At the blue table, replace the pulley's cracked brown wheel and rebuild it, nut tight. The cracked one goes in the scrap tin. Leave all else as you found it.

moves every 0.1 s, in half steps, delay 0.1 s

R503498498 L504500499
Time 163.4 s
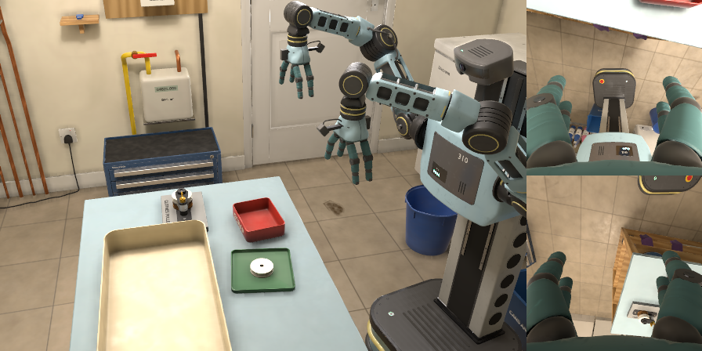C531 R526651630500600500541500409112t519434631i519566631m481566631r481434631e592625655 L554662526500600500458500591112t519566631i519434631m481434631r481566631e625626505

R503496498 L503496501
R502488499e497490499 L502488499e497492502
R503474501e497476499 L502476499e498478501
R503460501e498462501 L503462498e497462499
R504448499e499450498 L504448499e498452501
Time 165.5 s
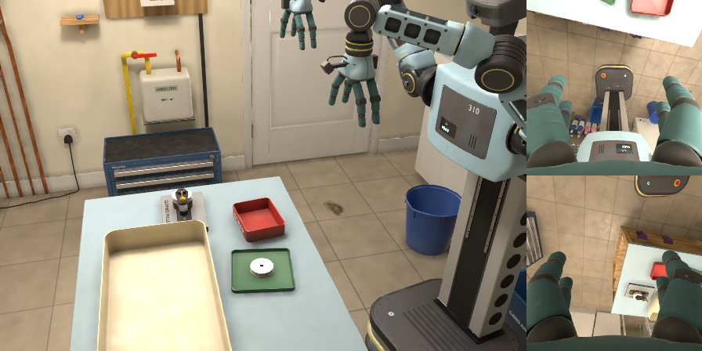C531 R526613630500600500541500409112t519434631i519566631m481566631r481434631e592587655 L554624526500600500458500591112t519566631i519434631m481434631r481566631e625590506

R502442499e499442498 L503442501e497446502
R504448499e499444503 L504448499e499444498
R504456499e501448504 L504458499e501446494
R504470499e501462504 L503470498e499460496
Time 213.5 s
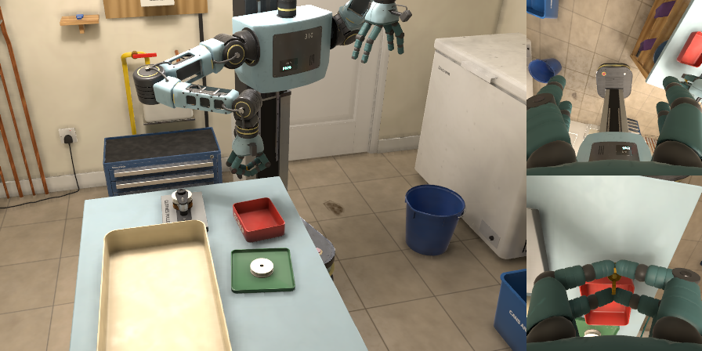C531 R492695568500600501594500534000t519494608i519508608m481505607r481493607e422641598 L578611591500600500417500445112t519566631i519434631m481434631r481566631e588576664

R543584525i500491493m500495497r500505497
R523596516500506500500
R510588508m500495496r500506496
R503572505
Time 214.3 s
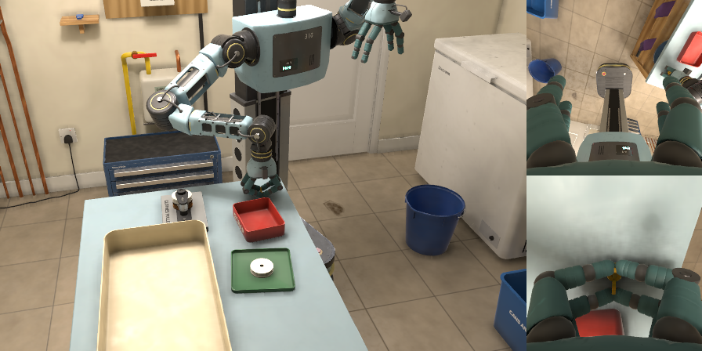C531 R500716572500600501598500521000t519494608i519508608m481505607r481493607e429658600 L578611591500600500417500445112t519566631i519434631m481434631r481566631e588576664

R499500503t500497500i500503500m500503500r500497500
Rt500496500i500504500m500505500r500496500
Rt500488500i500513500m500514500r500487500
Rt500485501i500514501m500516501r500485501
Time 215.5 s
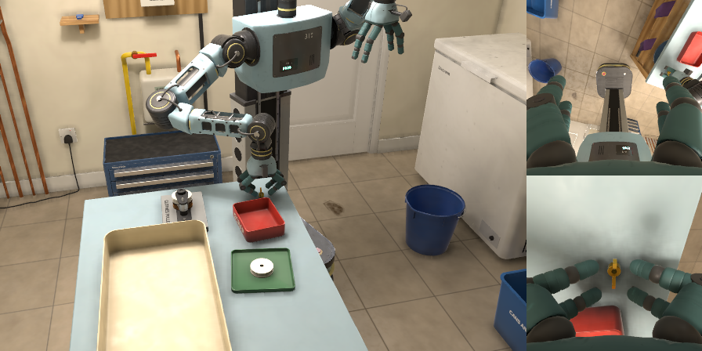C531 R500713572500600500598500522030t519477609i519523609m481523609r481477608e428657599 L579611591500600500417500445112t519566631i519434631m481434631r481566631e588576664

R468400488t500497501i500503502m500503501
R452418481i500502501
R445444479
R442466478e463406513
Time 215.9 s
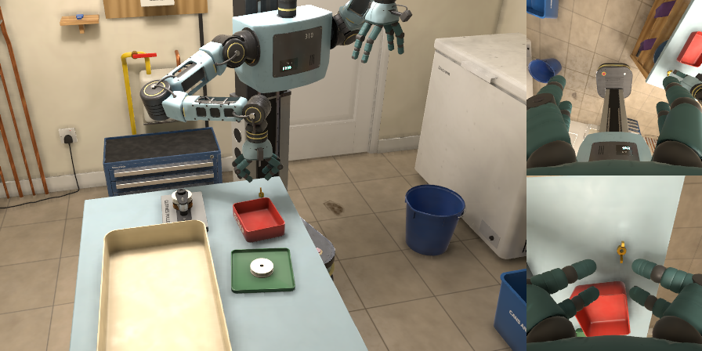C531 R496699570500600500598500521035t519474610i519526610m481525610r481474610e424648598 L579611591500600500417500445112t519566631i519434631m481434631r481566631e588576664

R449478476e470450520
R441484472e475512535
R420490462e475566557
R394494452e479580566
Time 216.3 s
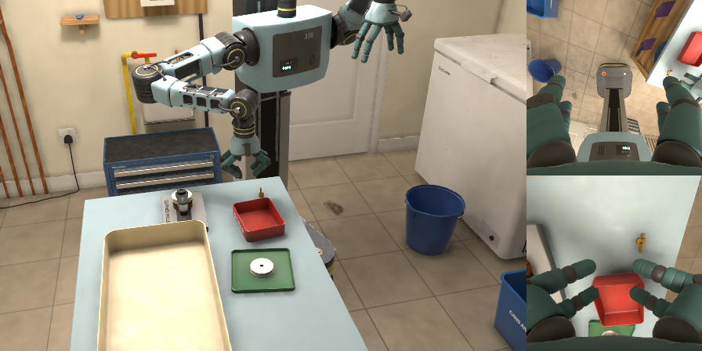C531 R487694566501600500598499522036t519474610i519526610m481526610r481474610e419638601 L579611591500600500417500445112t519566631i519434631m481434631r481566631e588576664

R377498447e481566565
R372500448
R372500448
R378500449
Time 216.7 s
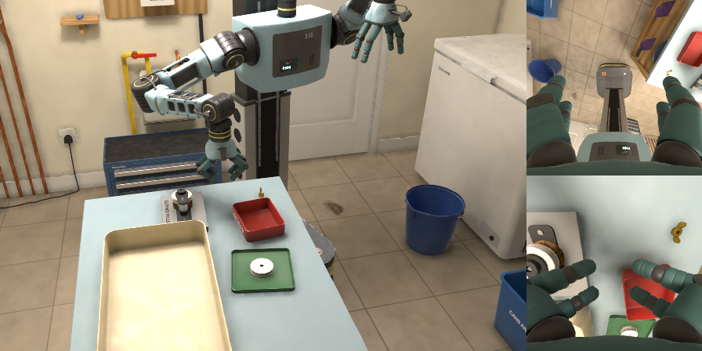C531 R470694558502600501598498522036t519474610i519526610m481526610r481474610e416650611 L578611591500600500417500445112t519566631i519434631m481434631r481566631e588576664

R387500452
R403500458
R426500467
R450498478
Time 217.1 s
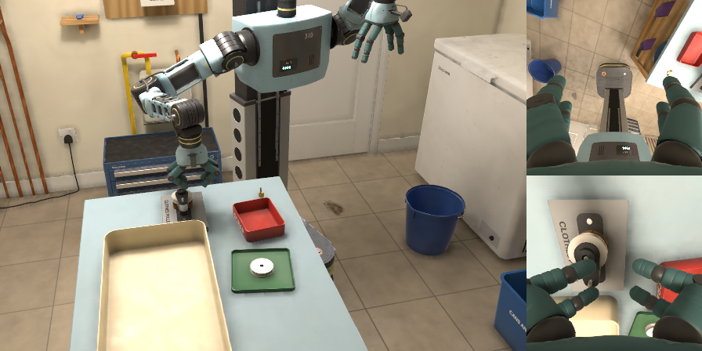C531 R454694550501600501598498522036t519474610i519526610m481526610r481474610e415653615 L579611591500600500417500445112t519566631i519434631m481434631r481566631e588576664

R473498489
hold
hold
R499498503
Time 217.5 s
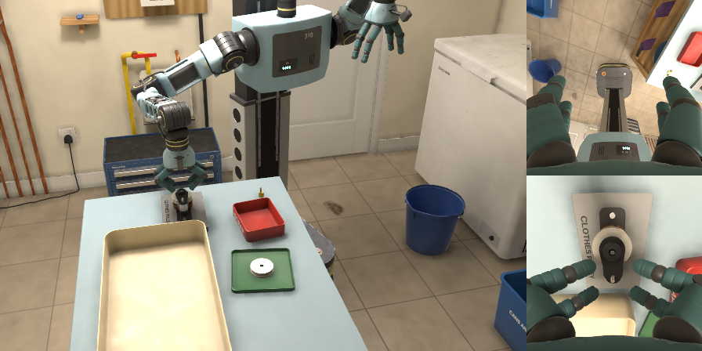C531 R446694547501600501598499522036t519474610i519526610m481526610r481474610e415652615 L578611591500600500417500445112t519566631i519434631m481434631r481566631e588576664

hold
hold
R498516501
R498532501
R498546501
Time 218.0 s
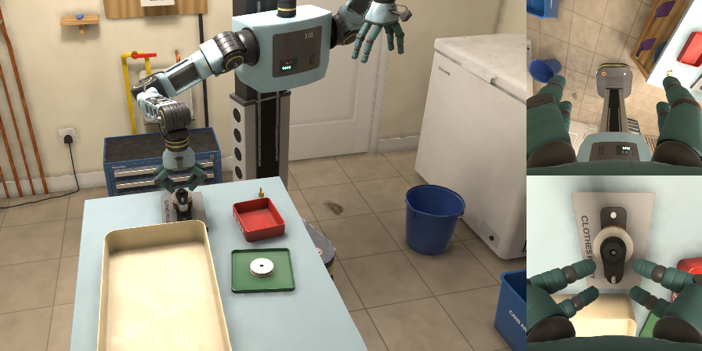C531 R445695546500600500598500522036t519474610i519526610m481526610r481474610e415653616 L579611591500600500417500445112t519566631i519434631m481434631r481566631e588576664

R498546501
R499534503
R501520502t500504499i500496499m500496499r500504499
hold
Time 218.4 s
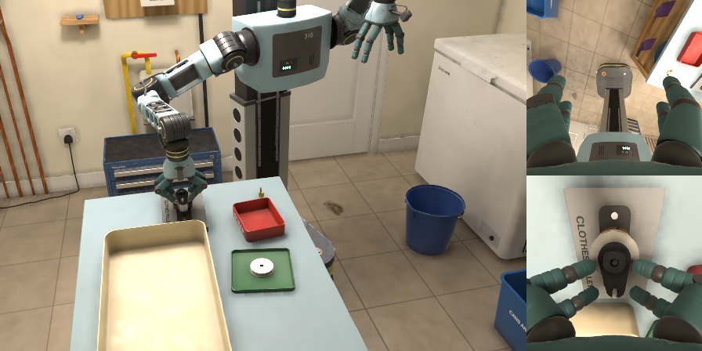C531 R445702546500600501598500522036t519474610i519526610m481526610r481474610e415654616 L578611591500600500417500445112t519566631i519434631m481434631r481566631e588576664

R501504502
Rt500505499i500494499m500494499r500506499
Rt500505500
Rt500499500i500500499m500495500r500505500
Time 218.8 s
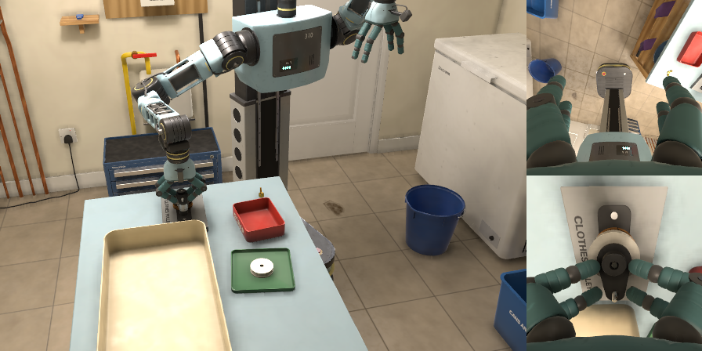C531 R445703546500600500598500522026t519479609i519521609m481520609r481479609e415654616 L579611591500600500417500445112t519566631i519434631m481434631r481566631e588576664

Rt500498500i500501500m500495500r500505500
Rm500499500r500505500
Rt500501500i500499500r500501500
Rt500504498i500495498m500496497r500504497
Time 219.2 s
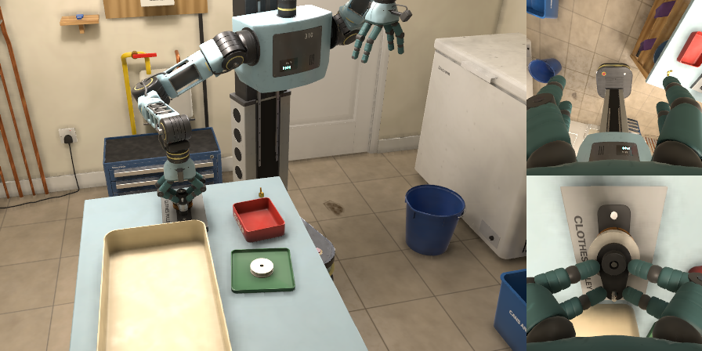C531 R445703546500600500598500522027t519478609i519521609m481518609r481484610e415654616 L579611591500600500417500445112t519566631i519434631m481434631r481566631e588576664

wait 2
R499498503i500496498m500497499
R499494503t500503499i500495498m500496499
R499480503i500494497m500496498r500503498
R499466503
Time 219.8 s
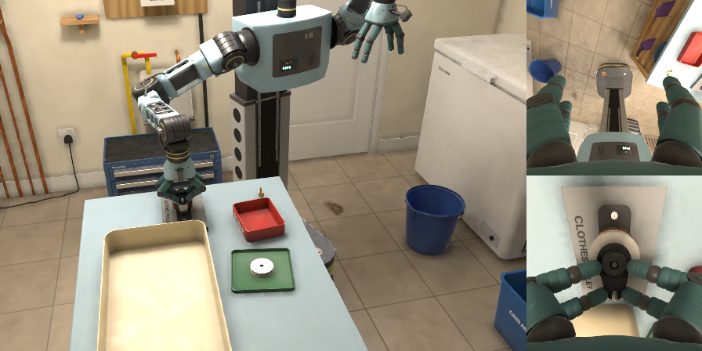C531 R445703546500600500598500522024t519480608i519520609m481516608r481485608e415654616 L579611591500600500417500445112t519566631i519434631m481434631r481566631e588576664

R501454504t500504498i500493496m500494497r500505498
R503452505t500505497i500492495r500505497
R512456511i500491495m500493496r500506497
R527462518t500506496i500491494r500507496e498490494
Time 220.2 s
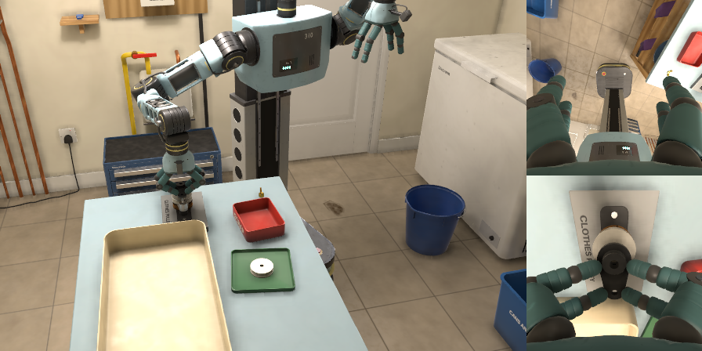C531 R445697546500600500598500521024t519480609i519520609m481516608r481485608e415653616 L579611591500600500417500445112t519566631i519434631m481434631r481566631e588576665

R552474535i500490494m500492495e497494499
R577488552t500507496i500489493m500491494r500508495
R596498566
R608506573t500508495i500488492m500490493r500509494
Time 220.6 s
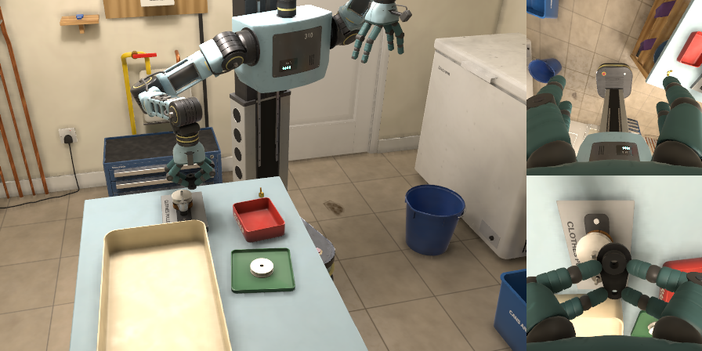C531 R454693551500600500598500522024t519480608i519520609m481516609r481485608e415653616 L578611591500600501417500445112t519566631i519434631m481434631r481566631e588576664

R608518573
R603536569
R580562555
R555582540
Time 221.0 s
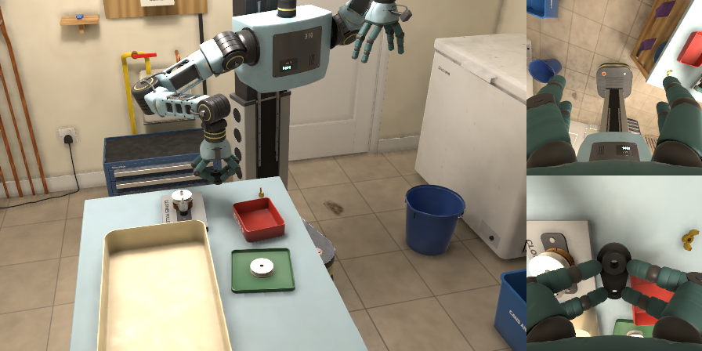C531 R470696562499600500598501522024t519480608i519520609m481516609r481485608e416653615 L579611591500600500417500445112t519566631i519434631m481434631r481566631e588576664

R531594525
R516596513e502504499
R507582507e502502499
R503562505
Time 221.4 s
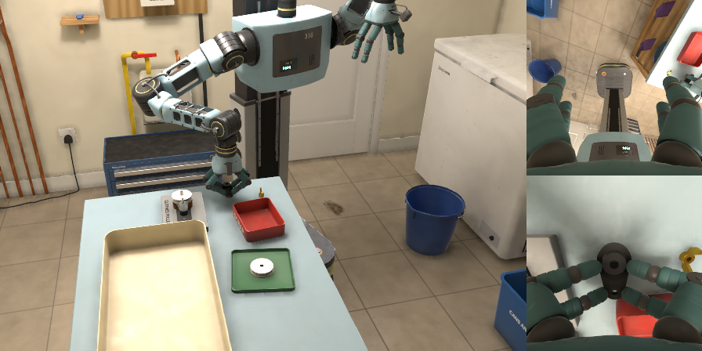C531 R475711565500600500598500522024t519480608i519520609m481516609r481485608e416653614 L578611591500600500417500445112t519566631i519434631m481434631r481566631e588576664

R501538504
R499520503t500506496i500490493m500492495r500507496
Rt500502499i500496498m500497499r500502499
R501500502t500499500i500501500m500501500r500499500
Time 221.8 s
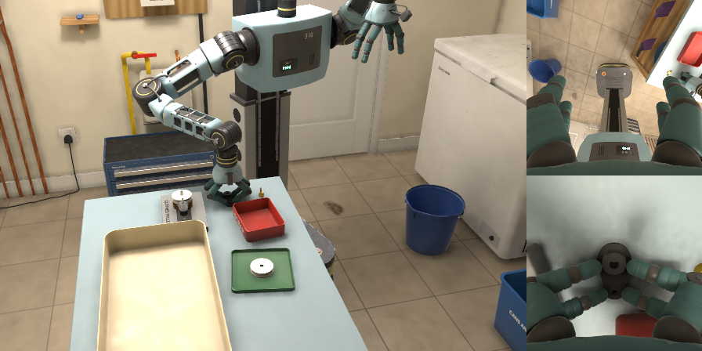C531 R476717566500600500598500522024t519480608i519520609m481516609r481485608e416654613 L579611591500600500417500445112t519566631i519434631m481434631r481566631e588576665

Rt500497500i500504500m500504500r500497500
Rt500495501i500505501m500506500r500494500
Rt500495502i500505502m500509502r500490502
hold
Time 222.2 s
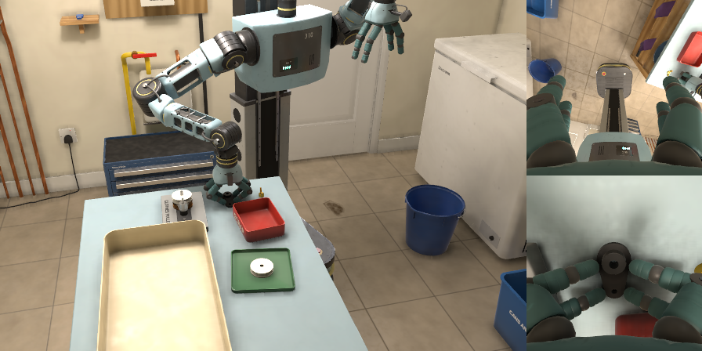C531 R476717566500600500598500522031t519477609i519523609m481520609r481481609e417654613 L579611591500600500417500445112t519566631i519434631m481434631r481566631e588576664

Ri500502501
hold
R499496503
R499484503m500501500
R499468503
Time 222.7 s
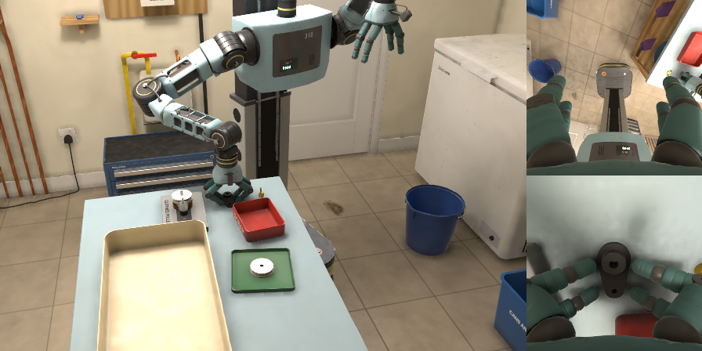C531 R476717566500600500598500522035t519474610i519526610m481525610r481474610e417654613 L579611591500600500417500445112t519566631i519434631m481434631r481566631e588576664

R499444503
R497422502t500495504i500505504m500505504r500495504
R485406495t500490508i500511508m500510508r500490508
R469402489
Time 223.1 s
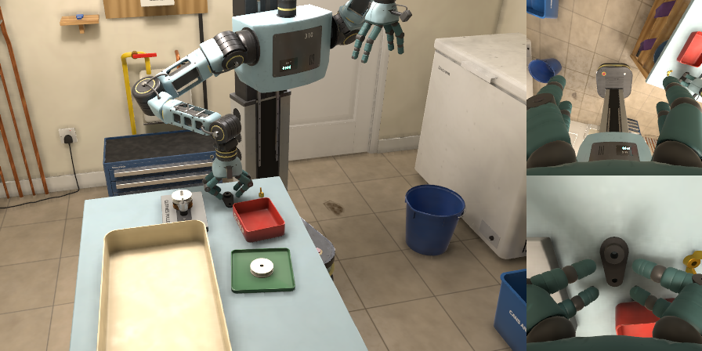C531 R475710565500600500598500522037t519473611i519527611m481527611r481473611e416653614 L579611591500600500417500445112t519566631i519434631m481434631r481566631e588576664

R442414478t500494504
R418434466m500503502r500497502
R398458457i500501501
R390478453
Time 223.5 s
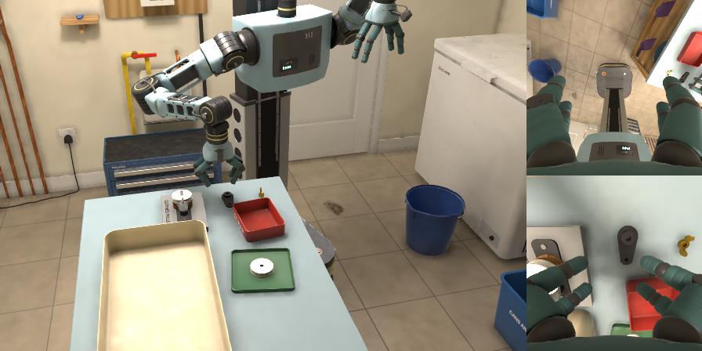C531 R468697562501600500598499522056t519464618i519536618m481536618r481464618e415653616 L579611591500600500417500445112t519566631i519434631m481434631r481566631e588576664

R391492454
R403496458
R421498468
R442498478
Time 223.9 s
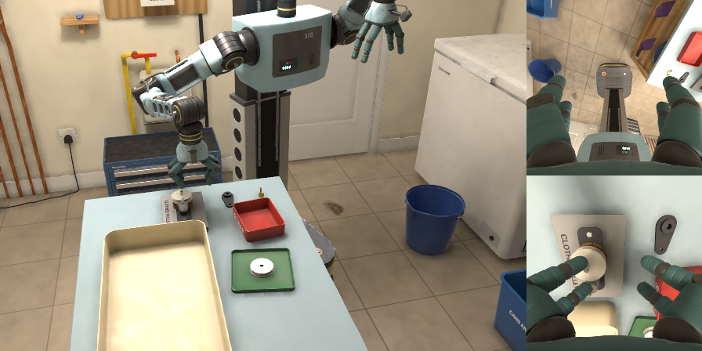C531 R452694555501600501598499522056t519464618i519537619m481536619r481464618e414655620 L578611591500600500417500445112t519566631i519434631m481434631r481566631e588576664

R465500487
R482500495
hold
hold
